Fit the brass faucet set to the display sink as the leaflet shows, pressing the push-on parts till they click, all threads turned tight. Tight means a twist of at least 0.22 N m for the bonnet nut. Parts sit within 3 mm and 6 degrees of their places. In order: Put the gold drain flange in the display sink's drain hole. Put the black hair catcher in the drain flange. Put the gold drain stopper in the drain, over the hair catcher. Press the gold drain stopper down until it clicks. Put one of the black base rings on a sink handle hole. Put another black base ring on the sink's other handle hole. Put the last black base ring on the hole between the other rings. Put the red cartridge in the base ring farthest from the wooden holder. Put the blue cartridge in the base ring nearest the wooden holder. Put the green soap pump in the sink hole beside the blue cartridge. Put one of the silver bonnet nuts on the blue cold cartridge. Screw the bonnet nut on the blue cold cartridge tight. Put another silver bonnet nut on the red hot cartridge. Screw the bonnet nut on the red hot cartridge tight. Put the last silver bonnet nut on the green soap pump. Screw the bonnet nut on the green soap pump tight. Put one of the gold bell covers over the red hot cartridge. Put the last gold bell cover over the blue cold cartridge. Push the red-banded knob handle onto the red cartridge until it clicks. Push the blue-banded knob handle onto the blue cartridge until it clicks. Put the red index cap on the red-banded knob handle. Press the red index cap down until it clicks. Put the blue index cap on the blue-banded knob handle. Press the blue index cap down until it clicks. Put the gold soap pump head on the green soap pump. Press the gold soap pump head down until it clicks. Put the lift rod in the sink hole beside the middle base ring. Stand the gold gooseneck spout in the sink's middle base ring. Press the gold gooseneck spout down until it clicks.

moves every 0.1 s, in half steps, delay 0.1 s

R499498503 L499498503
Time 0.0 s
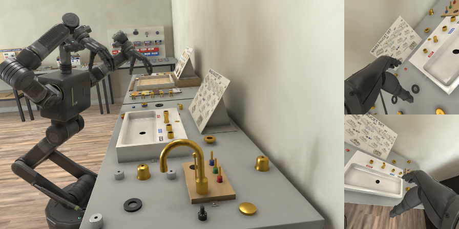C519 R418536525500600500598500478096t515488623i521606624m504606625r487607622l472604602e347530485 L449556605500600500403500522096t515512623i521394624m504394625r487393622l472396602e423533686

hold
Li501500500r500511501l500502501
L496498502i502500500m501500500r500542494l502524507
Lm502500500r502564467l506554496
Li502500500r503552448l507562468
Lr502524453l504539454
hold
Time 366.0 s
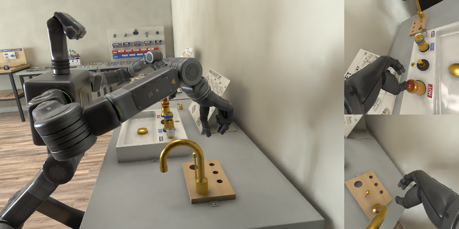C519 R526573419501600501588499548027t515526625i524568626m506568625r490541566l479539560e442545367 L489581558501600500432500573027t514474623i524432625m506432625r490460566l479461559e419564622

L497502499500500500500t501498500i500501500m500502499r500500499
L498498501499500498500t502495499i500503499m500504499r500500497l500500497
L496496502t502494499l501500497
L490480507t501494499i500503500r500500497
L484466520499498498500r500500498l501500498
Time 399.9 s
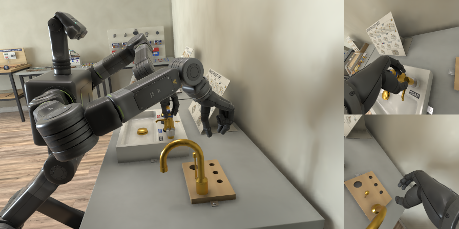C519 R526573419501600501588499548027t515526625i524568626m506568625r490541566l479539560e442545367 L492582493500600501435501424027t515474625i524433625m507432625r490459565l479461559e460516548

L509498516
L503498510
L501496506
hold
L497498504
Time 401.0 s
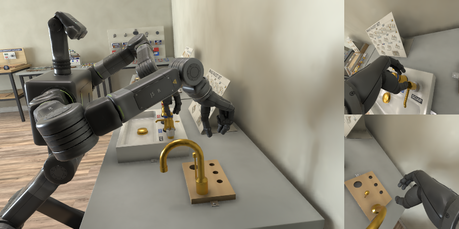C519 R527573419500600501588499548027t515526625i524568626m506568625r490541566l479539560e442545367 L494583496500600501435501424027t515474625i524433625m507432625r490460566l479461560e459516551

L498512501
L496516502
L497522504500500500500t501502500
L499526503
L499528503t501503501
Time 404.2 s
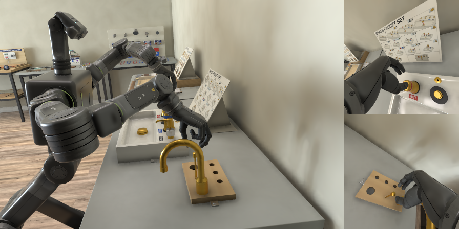C519 R512589433501600501600499496027t515526625i524568626m506568625r490541566l479539560e442547367 L490573562501600499423500436029t515475625i523431625m507431625r490460566l479461560e425523612

L493496613502508499500
L492496611502508499500e424548539
L490494610502508499500e426544531
L491494612502508499500e431542524
L491496612503508501500
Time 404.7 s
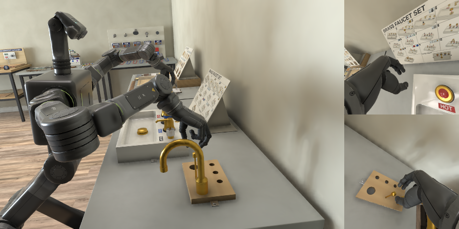C519 R511589433501600500600499496027t515526625i524568626m506568625r490541566l479539560e442547368 L488573591501600499419500441029t515475625i523431625m507431625r490460566l479461560e405536625

L492500611501508502500
L492504611502508499500
L491514609502508499500
L492530602502508499500
R499500498 L494550590502508499500
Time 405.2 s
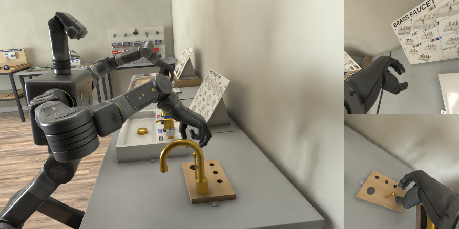C519 R511589433501600500600499496027t515526625i524568626m506568625r490541566l479539560e442547368 L486574621500600499415500447029t515475625i523431625m507431625r490460566l479461560e391547628

L495560566502506499500
L495554537502504499500
L497540515502504499500
L499528503
L500516500
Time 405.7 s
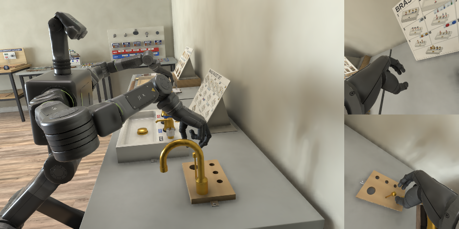C519 R511589434501600500600499496027t515526625i524568626m506568625r490541566l479539560e442547367 L485587636501600500412501452029t515475625i523431625m507431625r490460566l479461560e386552629

L499510498500500500500
hold
hold
L499498498
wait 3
L501498497
R500500496 L502498495
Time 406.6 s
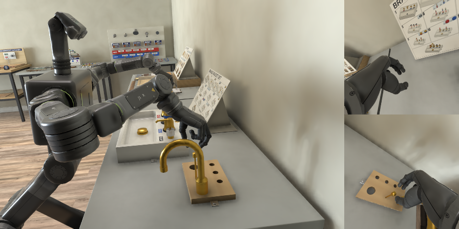C519 R511589433501600500600499496027t515526625i524568626m506568625r490541566l479539560e442547367 L485590636501600500412501452029t515475625i523431625m507431625r490460566l479461560e385553629

hold
hold
hold
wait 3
R500516500
R501530502
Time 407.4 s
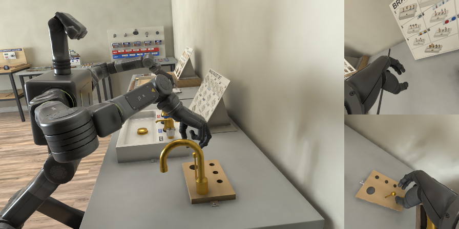C519 R511589433501600500600499496027t515526625i524568626m506568625r490541566l479539560e442547367 L485590636501600500412501452029t515475625i523431625m507431625r490460566l479461560e385553629

R501536502
R501534502
R500528500
R499518498
R499508498
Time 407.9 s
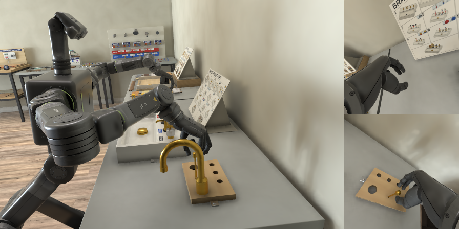C519 R512598434501600500600499496027t515526625i524568626m506568625r490541566l479539560e443550368 L485590636501600500412501452029t515475625i523431625m507431625r490460566l479461560e385553629

R499502498500502500500
hold
Rt500504500i500496500m500497500
R499498498t500506500i500494500m500495500
Rt500506500i500494500m500495500
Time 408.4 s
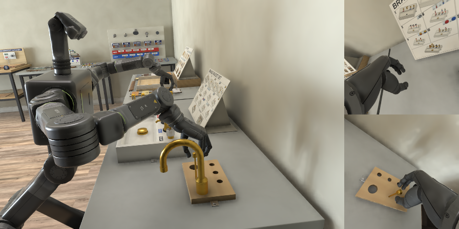C519 R512599434501600500600499495026t515526625i524568626m506567625r490541566l479539560e443550368 L485590636501600500412501452029t515475625i523431625m507431625r490460566l479461560e385553629

Rt500505500i500494500m500495500
Rt500505500i500494500m500495500
Rt500505500i500494500m500495500
Rt500501500i500497500m500495500
Ri500499499m500495500
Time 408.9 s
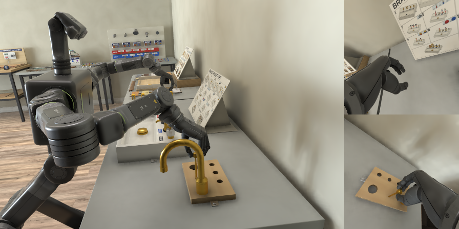C519 R512599434501600500600499495011t515533625i524559626m506559625r490541566l479539560e443550368 L485590636501600500412501452029t515475625i523431625m507431625r490460566l479461560e385553629

Rt500503499i500497499m500499500
Rt501509498i499495499m500499499r500500499l500500499
Rt501511497i499494498r500500497l500500497
Rt501509497i499494498m500498498
R499496498t501508498m500497498r500500497
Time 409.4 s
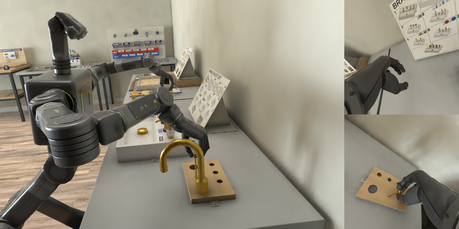C519 R512599434501600500600499495009t515534625i524558626m507558626r490541565l479539559e443550368 L485590636501600500412501452029t515475625i523431625m507431625r490460566l479461560e385553629

R499486498r500500497l501501498
R499472498l501501498
R499464498t502509498r500500497l501501498e502484504
R498460501l500500498e502482504
R498454508500498500500i498494498r499501498l500500498e506482506
